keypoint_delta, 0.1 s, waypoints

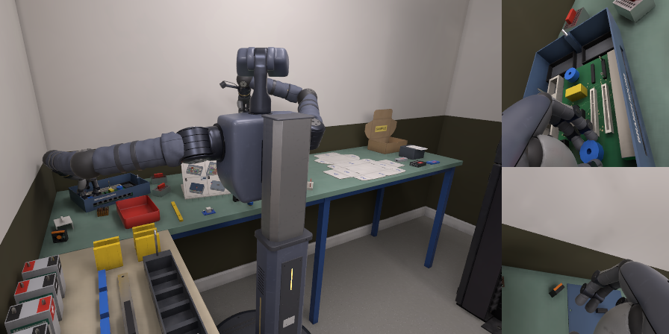R -46 219 1503, -1 100 0, 1 0 100, 29, tips 15 25 124, 24 69 125, 7 69 125, -10 40 66, -21 39 60. L -685 508 1136, 0 100 0, -39 0 -92, 17, tips 16 -31 124, 24 -63 125, 5 -63 125, -10 -42 56, -22 -41 52. Base. Camera 547, 0 31 95, 100 -1 0

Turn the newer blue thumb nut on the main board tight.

R500500499501501507500500498t500500500i500499500r500500500l500500500 L501499501501501495498501505t500501500i500498500m500498500r501500500l500500500 B500500500
